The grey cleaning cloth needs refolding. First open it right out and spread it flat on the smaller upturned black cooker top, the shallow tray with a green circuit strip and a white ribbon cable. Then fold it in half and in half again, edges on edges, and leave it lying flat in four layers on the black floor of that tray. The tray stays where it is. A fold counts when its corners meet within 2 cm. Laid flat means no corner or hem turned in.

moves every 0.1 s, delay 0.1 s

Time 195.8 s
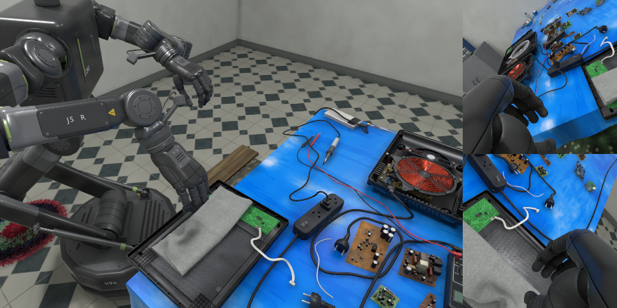C539 R474621364489599507587513452026t515526624i521567625m504567625r487568622l473569609e392558330 L472607443524596487416527547029t515475624i521432625m504432625r488431622l472429609e447602533

R499479501e501486499 L499479501e484495491
R500482501499500501500e501487499 L500483501500500501500e481498491
Le482505490
hold
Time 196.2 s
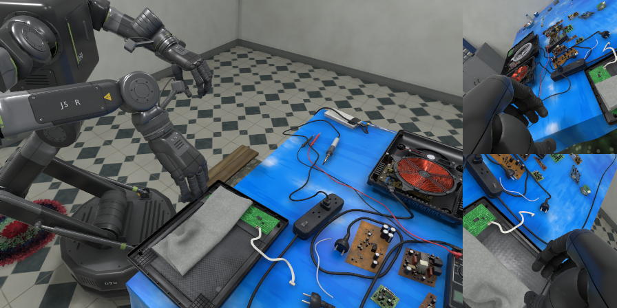C539 R474614364488599507586513452026t515526624i521567625m504567625r487568622l473569609e392553330 L472600443523597487416526547029t515475624i521432625m504432625r488431622l472429609e441600530

hold
hold
hold
hold
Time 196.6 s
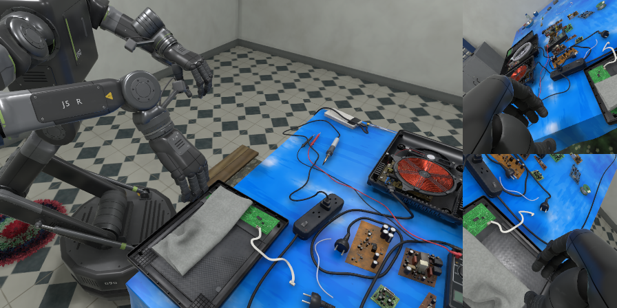C539 R474614364488599506586514452026t515526624i521567625m504567625r487568622l473569609e393552330 L472600443523597487416526547029t515475624i521432625m504432625r488431622l472429609e438601529

R494508502497506497500t500495500i500505500m500505500r500505500l500506500
R489517503495512495500t500494500i500506500m500506500r500506500 L500499501
R484524504493516493500l500505500
R485524504492517492500
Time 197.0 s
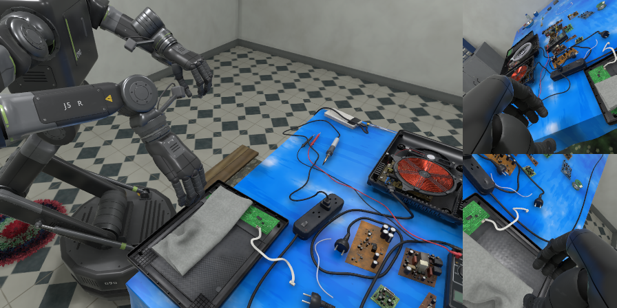C539 R472618364492600503582508443035t515522624i521572625m504572625r487572622l472575609e393553330 L472600443523597487416526547029t515475624i521432625m504432625r488431622l472429609e438601529

R485524504492517492500
R486524504492517492500
R486524504492516492500
R485525504492517492500
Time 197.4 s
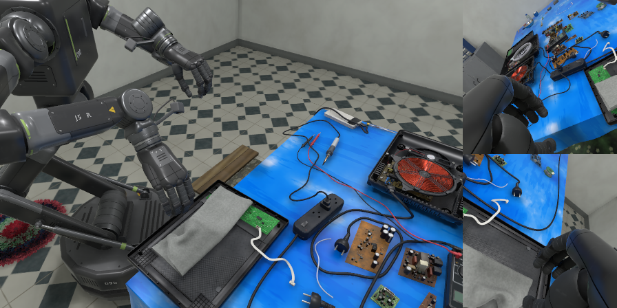C539 R467628365503600494567494426038t515521624i521573625m504573625r487574622l472575609e396561330 L472600443523597487416526547029t515475624i521432625m504432625r488431622l472429609e438601529

R486525503492517493500
R488526503492516493500
R489530503492514494500
R491532503491512494500
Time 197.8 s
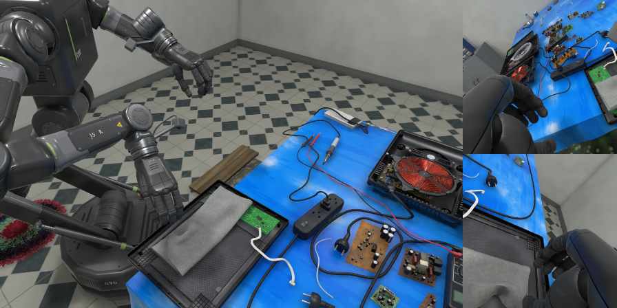C539 R462638365510598482549480415038t515521624i521573625m504573625r487574622l472575609e399576333 L472600443523597487416526547029t515475624i521432625m504432625r488431622l472429609e438601529

R493534503490511495500
R494533503491510496500e506537519
R496523502494506498500
R499509501497503499500
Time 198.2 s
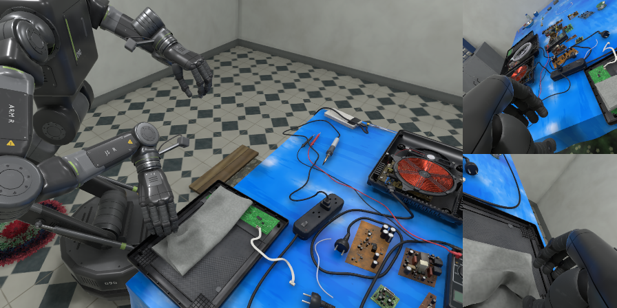C539 R460650366512595470535468412038t515521624i521573625m504573625r487574622l472575609e401592340 L472600443523597487416526547029t515475624i521432625m504432625r488431622l472429609e438601529

hold
L499499501
hold
R501500499503502501500t500503500i500496500m500496500r500497500l500497500
R505502496509507502500t500505500i500499500m500499500
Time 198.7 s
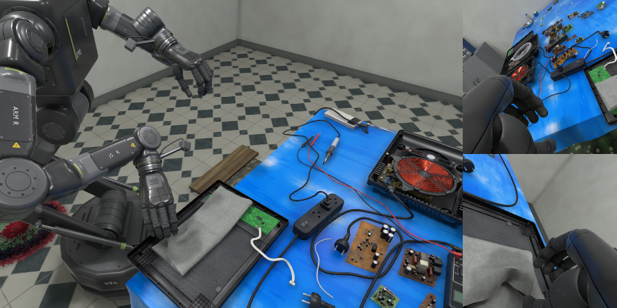C539 R460652366512594468534466412038t515521624i521573625m504573625r487574622l472575609e401595342 L472600443523597487416526547029t515475624i521432625m504432625r488431622l472429609e438601529

R507504494513511503500t500502500m500498500l500499500
R509504493515513504500t500502500i500499500l500499500
R508504494515512504500t501507499i500496500m500497500
R507505494513511503500t500501500i500501500m501500500
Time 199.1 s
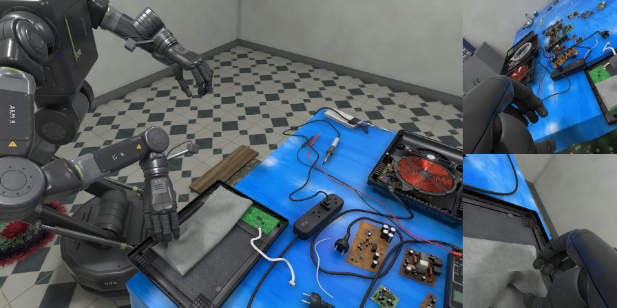C539 R462653364506598481524480405032t515524624i521572625m504571625r487571622l472573609e402594341 L472600443523597487416526547029t515475624i521432625m504432625r488431622l472429609e438601529

R505506496510508502500t500505499i500499500m500498500
R502507498506504501500t499496500m500501500
R501508499m499500500
R500509499502500500500t500496501m500501500
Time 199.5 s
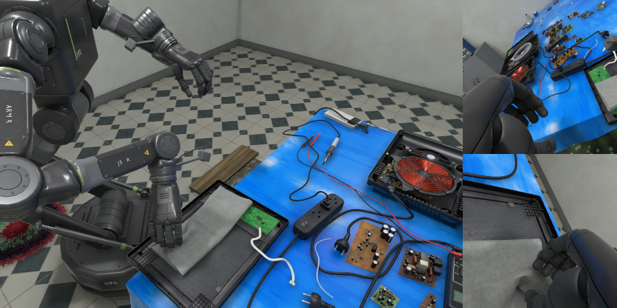C539 R464656363501600495514495401027t515528624i521570625m504569625r487571622l472572609e401593341 L472600443523597487416526547029t515475624i521432625m504432625r488431622l472429609e438601529

R500507499
hold
hold
R500499501
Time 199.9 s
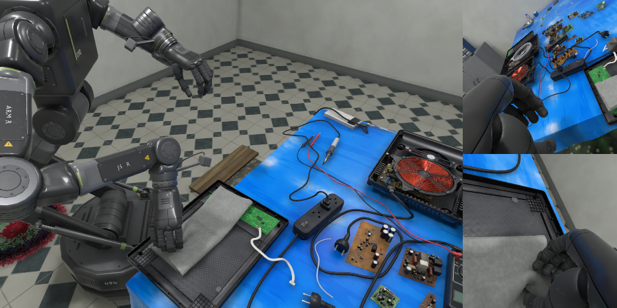C539 R464659362501600497514497401031t515524625i521569625m504570625r487571622l472572609e401594341 L472600443523597487416526547029t515475624i521432625m504432625r488431622l472429609e438601529

hold
Rt500503500i500499500m500497500r500497500l500497500
R500500501500500501500t500506500i500496500m500495500r500495500l500495500
Rm500495500r500494500l500495500
R499500501t500505500i500496500m500495500r500494500l500495500
Rt500505500i500496500m500495500r500494500l500494500
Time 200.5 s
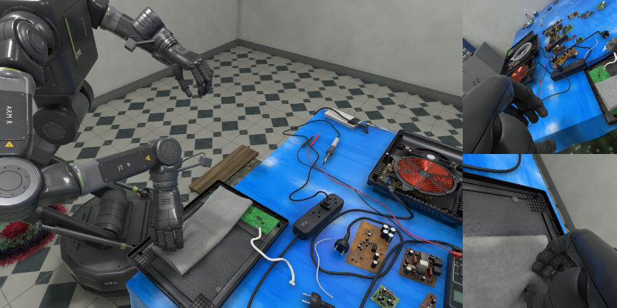C539 R464659362500600497514497401023t515529625i521566625m504566625r487566622l472568610e401594341 L472600443523597487416526547029t515475624i521432625m504432625r488431622l472429609e438601529

R500496500502500500500m500495500r500494500l500494500
R501492500504499500500t500505500i500496500m500495500r500494500l500494500
R501487498506498501500t500505500i500496500m500495500r500494500l500494500
R501484497507496501500t500505500i500496500m500495500r500494500l500494500
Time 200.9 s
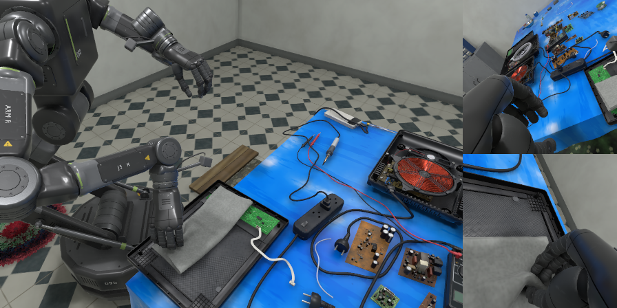C539 R464659362500600499514499401013t515534625i521562625m504560625r487559622l472561610e401593340 L472600443523597487416526547029t515475624i521432625m504432625r488431622l472429609e438601529

R501482497508494502500t500505500i500496500m500495500r500494500l501494500
R502483497507493501500t500505500i500496501m500494500r500494500l501494500
R501488498505495501500t500506499i500495500m500494499r500494499l500494500
Rt500508499i500494499m500493499
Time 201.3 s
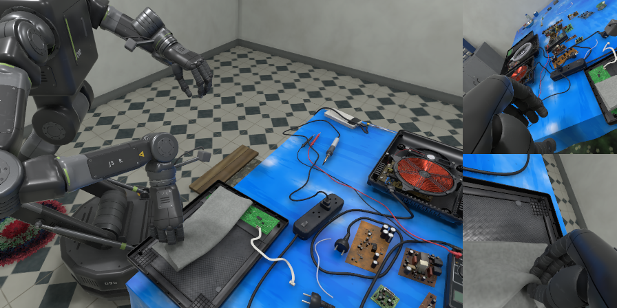C539 R465653361498600508521509402004t515538625i521558626m504555626r487551622l472554610e399585336 L472600443523597487416526547029t515475624i521432625m504432625r488431622l472429609e438601529

Rt500505499i500492499m500493499
Rt500504499m501493499r500499500
Ri499492498m501498498
Rt500511497i499495498m501495498
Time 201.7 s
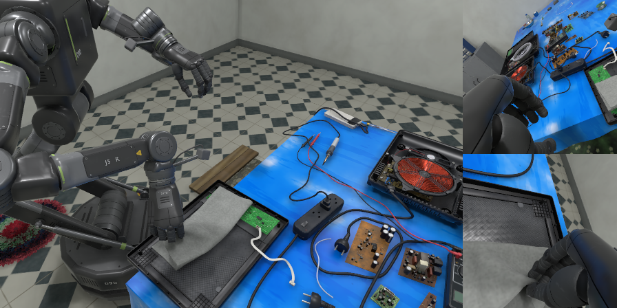C539 R465652361497599510522511403002t515535626i522554627m503551627r487547621l472549610e398583335 L472600443523597487416526547029t515475624i521432625m504432625r488431622l472429609e438601529

Rt501518495i499492497m500494497
Rt502524492i499489496m500491496
Rt502525491i499488495
hold
Ri498488495
R500499500501494501500
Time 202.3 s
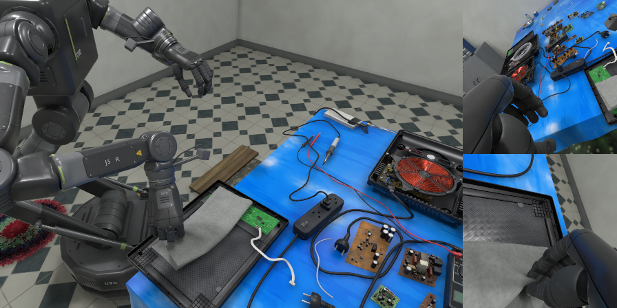C539 R465652361497599510522511403000t516538626i522554626m502551627r487547621l472549610e398583335 L472600443523597487416526547029t515475624i521432625m504432625r488431622l472429609e438601529

R500499500501486501500
R501499500502481502500
R501499500503479502500m502492496
R501499500503479502500
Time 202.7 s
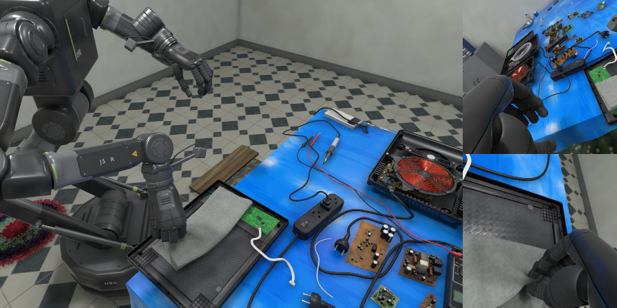C539 R465652361494599512539513409000t516538626i522554626m502551627r487547621l472549610e397580334 L472600443523597487416526547029t515475624i521432625m504432625r488431622l472429609e438601529

R501499500503479501500
R500499501503480501500
R501499501503480501500
R501499501503480502500
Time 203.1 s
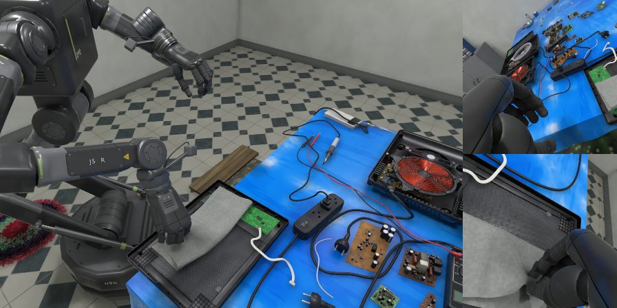C539 R465652361488598513561517423000t516538626i522554626m503551627r487547621l472549610e395572332 L472600443523597487416526547029t515475624i521432625m504432625r488431622l472429609e438601529

R501500501502479502500
R501499501502479502500
R501499501502479502500
R501499501501480502500
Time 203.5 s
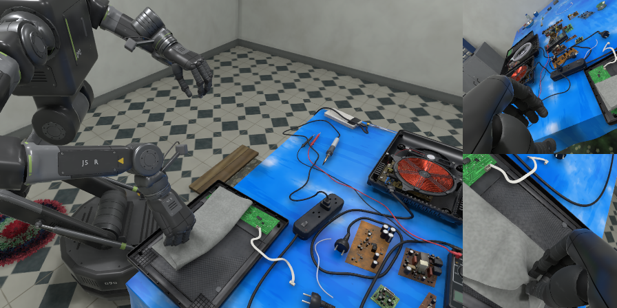C539 R466652361482598512579521443000t517538626i522555626m503551627r487547621l472549610e394566330 L472600443523597487416526547029t515475624i521432625m504432625r488431622l472429609e438601529

R501500501501480502500
R500500502501479503500
R501499502501479503500
R501499502501479502500
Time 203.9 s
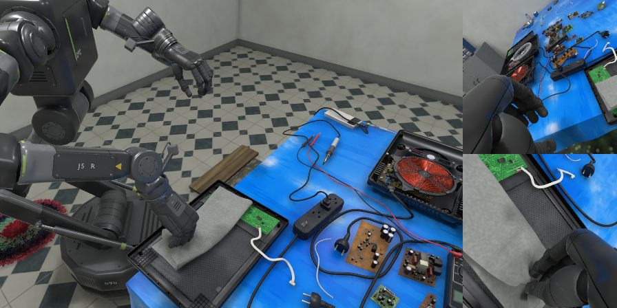C539 R466653361476597508591525466000t518538626i522555627m503550627r487547621l472549610e394563330 L472600443523597487416526547029t515475624i521432625m504432625r488431622l472429609e438601529

R501499502501480502500
R500499502501486501500
R500499501501493501500
R500499501500498500500
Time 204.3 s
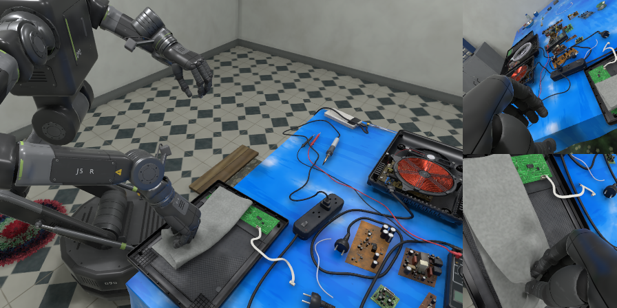C539 R466653361473596503595527487000t518539626i522555627m503550626r487547621l472549610e394562330 L472600443523597487416526547029t515475624i521432625m504432625r488431622l472429609e438601529

R500499501
hold
hold
R501498500
R503498498500499500500
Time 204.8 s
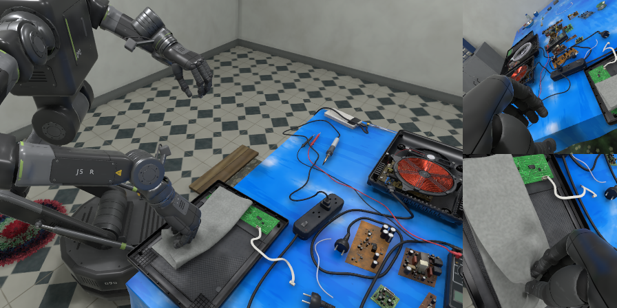C539 R466653361473596503595527488000t518539626i522555627m503550626r487547621l472549610e394562330 L472600443523597487416526547029t515475624i521432625m504432625r488431622l472429609e438601529

R504498497500498500500
R505498496500497500500
R505498496500497500500
R505498496500497500500
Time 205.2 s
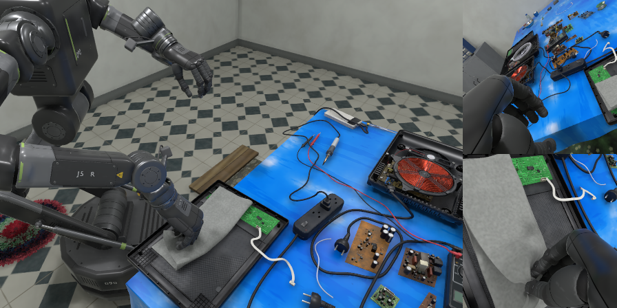C539 R468652360473596503596527491000t518539626i522555627m503550626r487547621l472549610e394562330 L472600443523597487416526547029t515475624i521432625m504432625r488431622l472429609e438601529

R503498498
hold
R500499501
hold
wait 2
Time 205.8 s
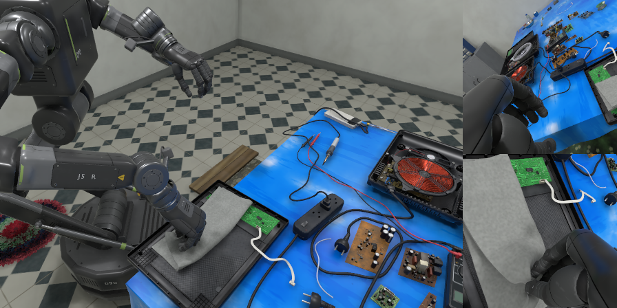C539 R469652359473596502596527493000t518539626i522555627m503550626r487547621l472549610e395563330 L472600443523597487416526547029t515475624i521432625m504432625r488431622l472429609e438601529

hold
R498502501500498500500
R496505500
R495507500500497501500
R495506501500497501500
R495505502500497500500
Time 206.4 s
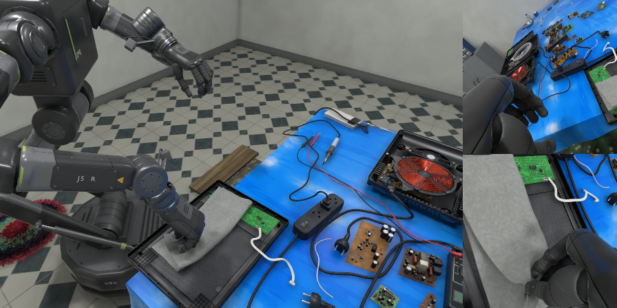C539 R468654358472596501596528495000t518539626i522555627m503550626r487547621l472549610e394564330 L472600443523597487416526547029t515475624i521432625m504432625r488431622l472429609e438601529

R494505501500497500500
R494505501500497500500
R494505501500497500500
R494504502
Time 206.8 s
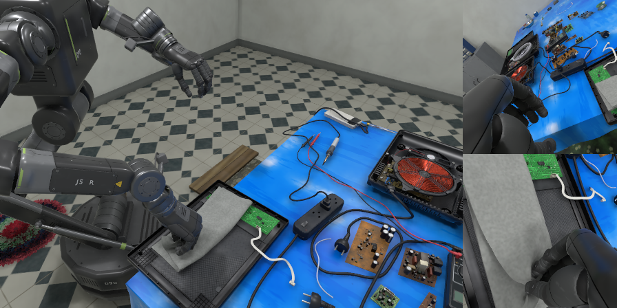C539 R466656359472596500596528499000t518539626i522555627m503550626r487547621l472549610e394564330 L472600443523597487416526547029t515475624i521432625m504432625r488431622l472429609e438601529

R493504502500498500500
R495502502500498500500
R498500501
hold
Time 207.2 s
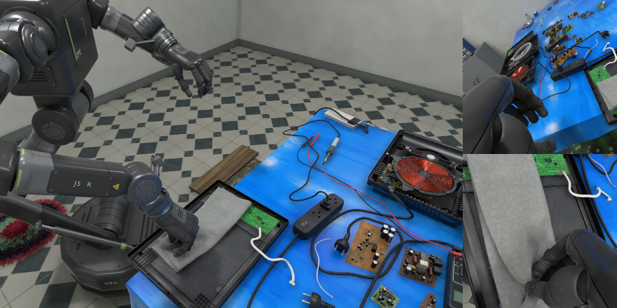C539 R464658359472596500596528501000t519539626i522555627m503550626r487547621l472549610e394563330 L472600443523597487416526547029t515475624i521432625m504432625r488431622l472429609e438601529

hold
hold
R498499503500502499500
R496500506500504498500
R495500508500505498500
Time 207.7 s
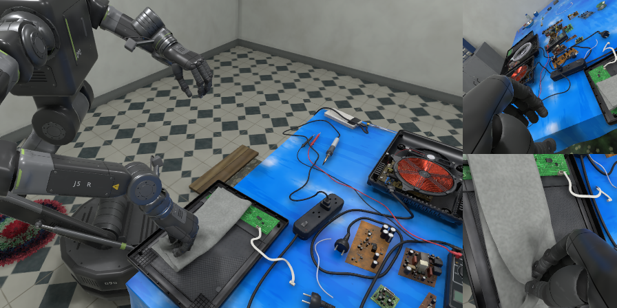C539 R464658359472596500596528501000t519539626i522555627m503550626r487547621l472549610e394563330 L472600443523597487416526547029t515475624i521432625m504432625r488431622l472429609e438601529

R495500508500505498500
R495500508500506498500
R495500508500505498500
R497500506
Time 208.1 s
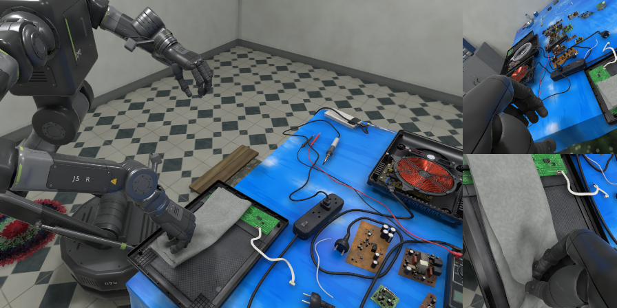C539 R462659362475597502597525495000t518539626i522555627m503550626r487547621l472549610e394562330 L472600443523597487416526547029t515475624i521432625m504432625r488431622l472429609e438601529

R499500503500502499500
R499499501500501500500
R499499501
hold
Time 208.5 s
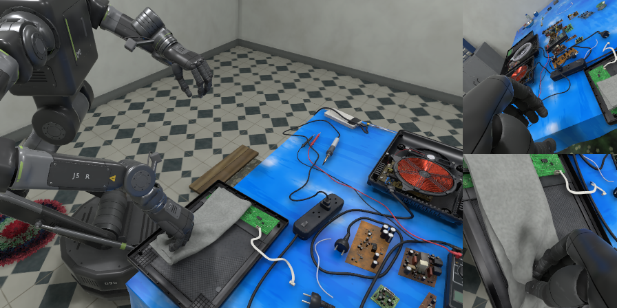C539 R462659363476597503597524491000t518539626i522555627m503550626r487547621l472549610e394562330 L472600443523597487416526547029t515475624i521432625m504432625r488431622l472429609e438601529

hold
R503495499499502500500
R507491498499504500500
R510487497500506500500
R510487496500507500500
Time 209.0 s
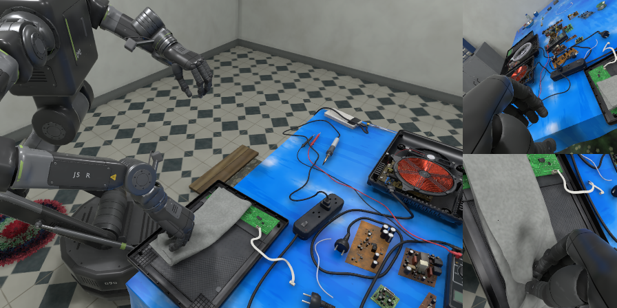C539 R463658363476597502596524489000t518539626i522555627m503550626r487547621l472549610e394562330 L472600443523597487416526547029t515475624i521432625m504432625r488431622l472429609e438601529

R510488495500506500500
R509490495499505500500
R510491496500505500500
R510492496500505500500
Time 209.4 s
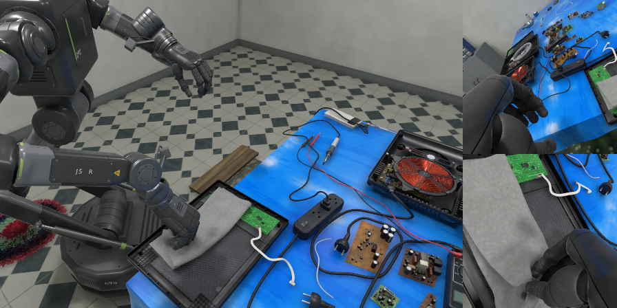C539 R467654361476597504595524481000t518539626i522555627m503550626r487547621l472549610e394562330 L472600443523597487416526547029t515475624i521432625m504432625r488431622l472429609e438601529

R510492495500504500500
R509493495500504500500
R506495497
hold
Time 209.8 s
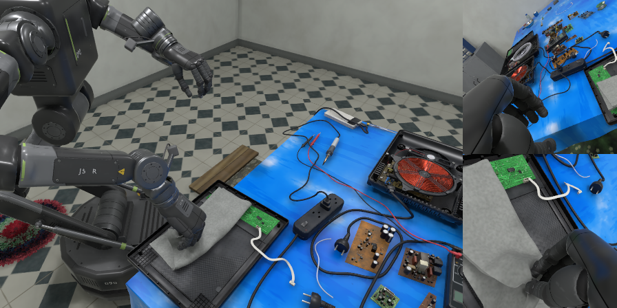C539 R470651359476597506594524476000t518539626i522555627m503550626r487547621l472549610e395564330 L472600443523597487416526547029t515475624i521432625m504432625r488431622l472429609e438601529

hold
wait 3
R499503500499496500500
R499506498499492500500
R499510497500490500500
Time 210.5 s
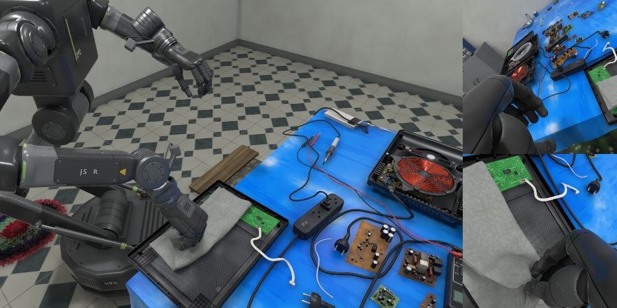C539 R471651358477597506594524476000t518539626i522555627m503550626r487547621l472549610e395564330 L472600443523597487416526547029t515475624i521432625m504432625r488431622l472429609e438601529

R499510497500490500500
R498510498500490500500
R498509498500490500500
R499505499500493500500
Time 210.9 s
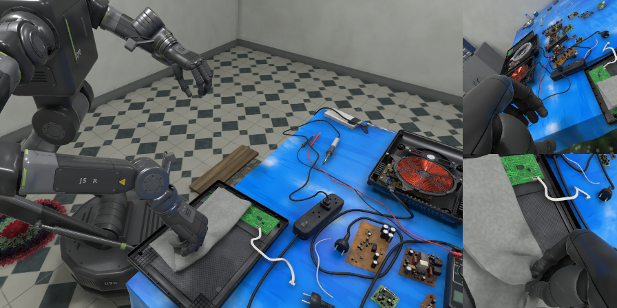C539 R471655357476597502596524489000t518539626i522555627m503550626r487547621l472549610e395566330 L472600443523597487416526547029t515475624i521432625m504432625r488431622l472429609e438601529

R499502500
hold
hold
R497496502500500501500
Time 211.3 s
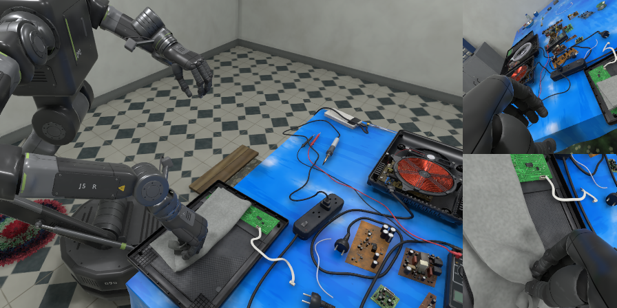C539 R470657356476597501597524495000t518539626i522555627m503550626r487547621l472549610e395566331 L472600443523597487416526547029t515475624i521432625m504432625r488431622l472429609e438601529

R494495503
R491494504500500502500
R491495504500500502500
R492497504500499502500
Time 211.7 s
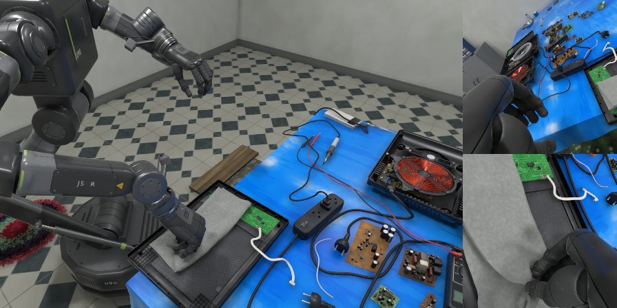C539 R469656357474597501597526495000t518539626i522555627m503550626r487547621l472549610e394564330 L472600443523597487416526547029t515475624i521432625m504432625r488431622l472429609e438601529

R493499503
R494502503
R494503503500499501500
R494505503
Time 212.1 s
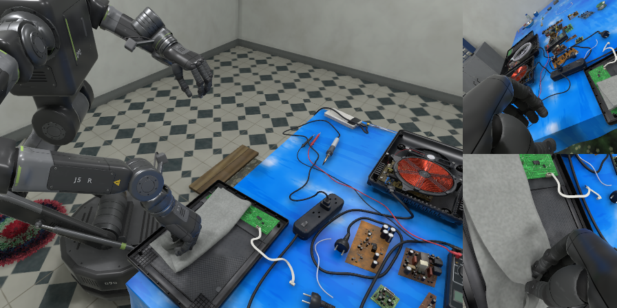C539 R466656358473596501596527495000t518539626i522555627m503550626r487547621l472549610e394562330 L472600443523597487416526547029t515475624i521432625m504432625r488431622l472429609e438601529

R495505502500498500500
R495505502
R496504502500498500500
R497502502
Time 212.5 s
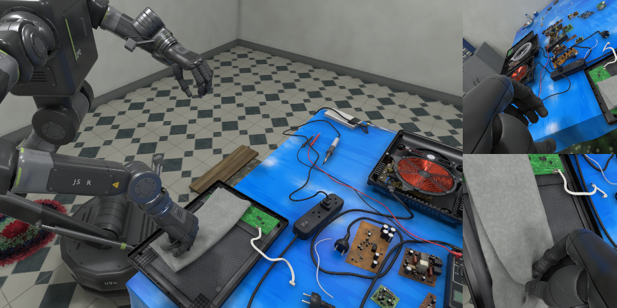C539 R464658359472596500596528497000t518539626i522555627m503550626r487547621l472549610e394562330 L472600443523597487416526547029t515475624i521432625m504432625r488431622l472429609e438601529

hold
R499499501
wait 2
Rt498519493i499488496m501495497r500502500l500501500
R500498502t498506496i499498498m501505498r500508501l499507500
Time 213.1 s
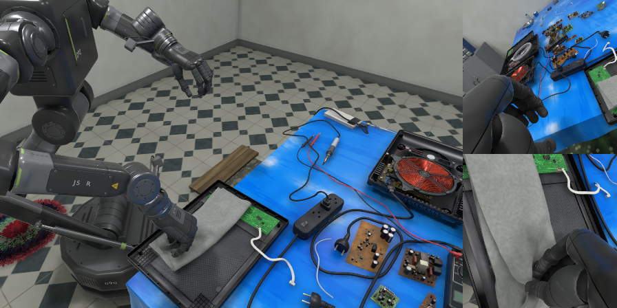C539 R463659359472596500596528498000t518539626i522555627m503550626r487547621l472549610e394563330 L472600443523597487416526547029t515475624i521432625m504432625r488431622l472429609e438601529

R500497502500500499500t497492499i499511500m501511500r499520502l499517500
R500497503t497486499i499510499m501514500r500519500l500520500
R499496502t497485500i500512499m501515500r500514500l501513500
R499495503t498491500i500506499r501505499l501507499
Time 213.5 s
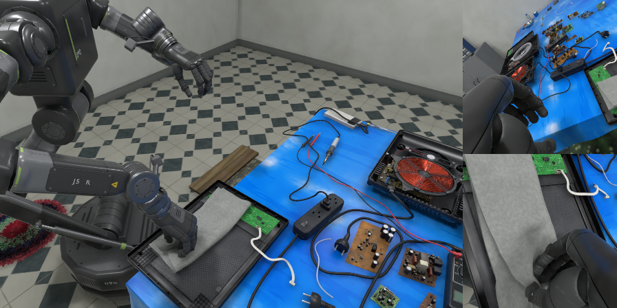C539 R463658360473596500596527498018t516530624i521564626m504562626r487566622l471567610e394562330 L472600443523597487416526547029t515475624i521432625m504432625r488431622l472429609e438601529

R500492502t499497500m500504500
R501489502500499500500
R504481502500498499500i500499500
R506474502500496498500
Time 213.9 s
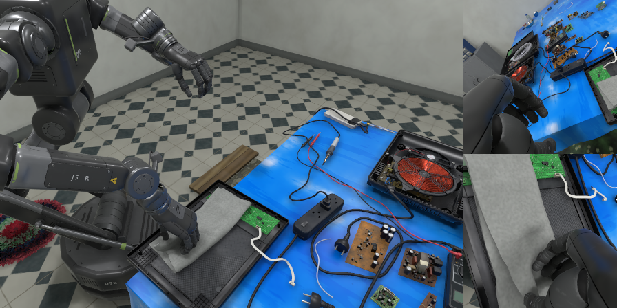C539 R464655360473596500596527499029t515525624i521569625m504568626r488569622l472571609e394560330 L472600443523597487416526547029t515475624i521432625m504432625r488431622l472429609e438601529

R508469503500496497500
R507471503500495498500
R505480502
hold
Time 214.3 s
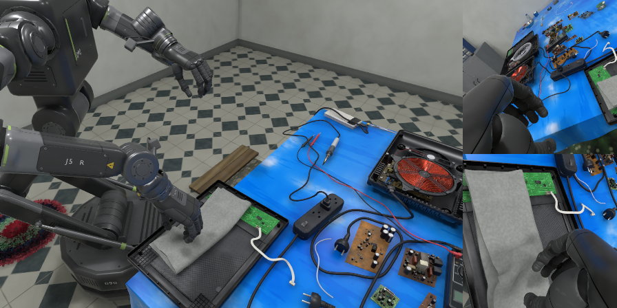C539 R467645361476597499597524504029t514525624i521568625m504568626r488569622l472571609e394553330 L472600443523597487416526547029t515475624i521432625m504432625r488431622l472429609e438601529

hold
hold
R509499516501492499500t501499500i500502500m500502500r500502500l501502500 L501494510500497501500
R518499532502485498500 L503489519500495502500e505491509
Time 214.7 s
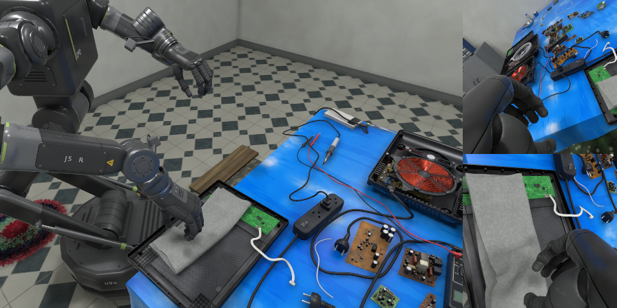C539 R467644361476597498597524505029t515525624i521568625m504568626r488569622l472571609e394552330 L472600443523597488416526547029t515475624i521432625m504432625r488431622l472429609e438601529

R525499543503479498500i500502500 L505486526500493502500e509482517
R525500542502479498500t500499500e516556510 L505486526501493502500e511476520
R524501540502478498500 L505486526501493502500e510474521
R522503538502478497500 L504486525501493502500e509473521
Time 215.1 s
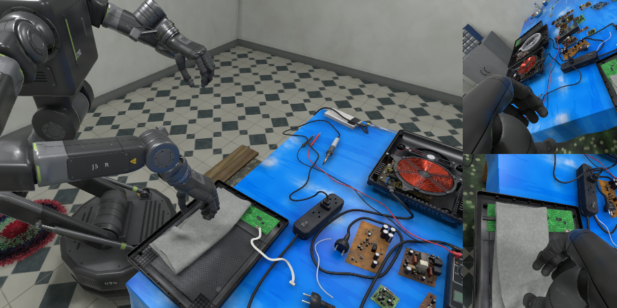C539 R476644375479598496593521531032t515524624i521570625m504570626r488570622l473573609e397570332 L474596452521597490411523540029t515475624i521432625m504432625r488431622l472429609e440596534

R519506535503479496500 L504486525501493502500e508474521
R517508532503479494500 L504486525501493502500e505480517
R516509531503479494500 L504485526501494502500e503486514
R516509530502479494500 L504485525500494502500
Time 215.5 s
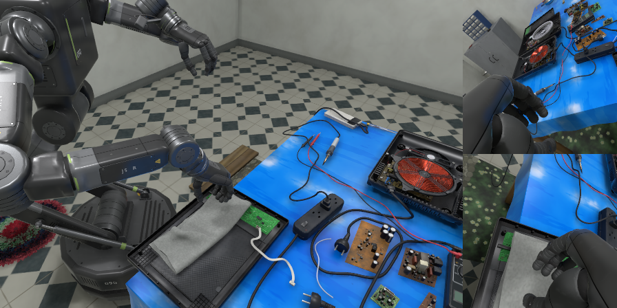C539 R484647388486599494581515556032t515523624i521570625m504570626r488571622l473573609e404584337 L476591461519598493407521532029t515475624i521432625m504432625r488431622l472429609e443587542

R516509530502480494500 L504486525501494502500
R515508528502481494500 L504487524501493502500
R510505519502487496500 L502491517
L500495508500498501500
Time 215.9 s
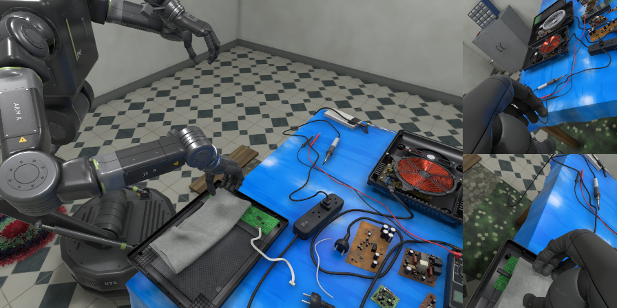C539 R490651399495600494565508575032t515523624i521570625m504570626r488571622l473573609e411593344 L477586470517598495405518524029t515475624i521432625m504432625r488431622l472429609e443584546

hold
R499499500500500499500
hold
R499499501
